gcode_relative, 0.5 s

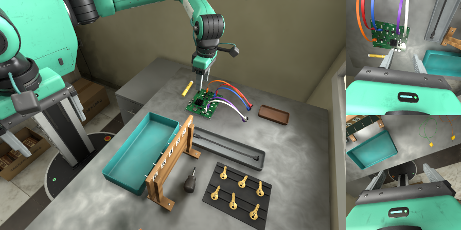R 489 -108 294, 0 0 -100, 0 -100 0, 110. L 551 388 163, 0 0 -100, 17 -98 0, 55. Base. Camera 838 -143 601, -44 54 -72, 78 63 0

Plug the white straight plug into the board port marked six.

M2
